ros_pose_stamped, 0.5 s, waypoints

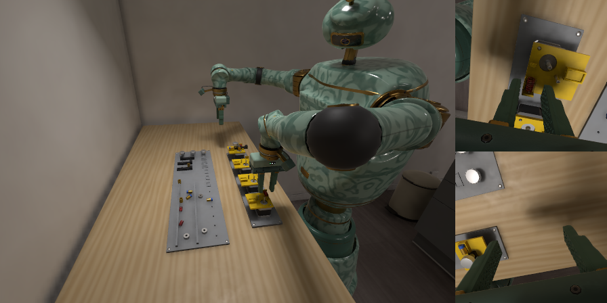R 429 -374 147, -1 0 -100, 0 -100 0, 78. L 347 103 77, 0 0 -100, 100 0 0, 27. Base. Camera 567 620 495, -16 -87 -47, -99 17 1
right_pose: {position: {x: 0.4294, y: -0.3738, z: 0.1467}, orientation: {x: -1.000, y: 0.000, z: 0.003, w: 0.001}}
right_gripper: {position: 0.0779}
left_pose: {position: {x: 0.3468, y: 0.1031, z: 0.0775}, orientation: {x: -0.705, y: -0.709, z: -0.001, w: 0.002}}
left_gripper: {position: 0.0267}
base: {forward: 0.0000, left: 0.0000, turn_left: 0.000}

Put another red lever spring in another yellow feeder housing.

left_pose: {position: {x: 0.4708, y: 0.1209, z: 0.0873}, orientation: {x: -0.483, y: -0.876, z: -0.002, w: 0.001}}
left_gripper: {position: 0.0289}
base: {forward: -0.0001, left: 0.0000, turn_left: 0.000}
